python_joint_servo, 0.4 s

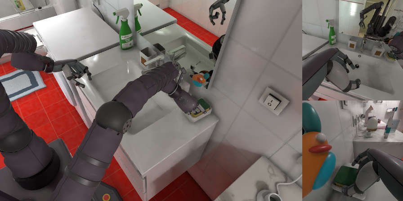R joints -35 66 -24 54 127 -68 -27, 779 -30 164, 64 -6 -77, -9 -100 0, 46, tips 15 -1 140, 15 84 141, 7 35 80, -9 32 70, -22 32 62. L joints -80 34 -139 134 79 64 -56, 387 316 272, 35 -61 -71, -87 -50 0, 19, tips 15 -17 139, 15 -66 141, 7 -35 79, -9 -32 70, -23 -32 63. Torso joints 454. Camera 242 -373 919, 38 51 -77, 81 -59 1
right.servo_j([-0.608, 1.144, -0.411, 0.950, 2.211, -1.178, -0.475])
right.gripper.move(0.046)
right.move_thumb(0.015, -0.001, 0.140)
right.move_index(0.015, 0.084, 0.141)
right.move_middle(0.007, 0.035, 0.080)
right.move_ring(-0.009, 0.032, 0.070)
right.move_little(-0.022, 0.032, 0.062)
left.servo_j([-1.401, 0.600, -2.419, 2.343, 1.384, 1.113, -0.984])
left.gripper.move(0.019)
left.move_thumb(0.015, -0.017, 0.139)
left.move_index(0.015, -0.066, 0.141)
left.move_middle(0.007, -0.035, 0.079)
left.move_ring(-0.009, -0.032, 0.070)
left.move_little(-0.023, -0.032, 0.063)
torso.move(0.454)

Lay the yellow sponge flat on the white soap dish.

right.servo_j([-0.693, 0.959, -0.445, 1.217, 2.167, -1.114, -0.431])
right.move_thumb(0.015, 0.000, 0.140)
left.servo_j([-1.401, 0.599, -2.418, 2.343, 1.385, 1.112, -0.986])
left.gripper.move(0.018)
left.move_thumb(0.014, -0.017, 0.139)
left.move_ring(-0.009, -0.032, 0.069)
left.move_little(-0.022, -0.032, 0.062)
